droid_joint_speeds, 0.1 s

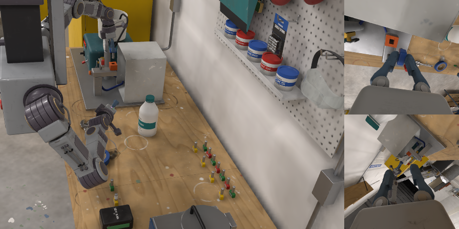R joints 29 15 100 103 -10 22 153, 321 158 219, 47 87 -18, -53 12 -84, 36. L joints 128 44 -29 54 -25 -59 151, 404 570 290, 18 -12 -98, 0 -99 12, 12. Torso joints 682. Camera 16 -1242 1176, 32 76 -56, 94 -31 11

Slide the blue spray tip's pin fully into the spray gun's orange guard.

[-0.03, 0.11, -0.01, 0.13, -0.02, 0.02, -0.02, 0.50, -0.31, 0.13, 0.24, -0.26, 0.06, -0.01, -0.05, 1.00, 0.000]
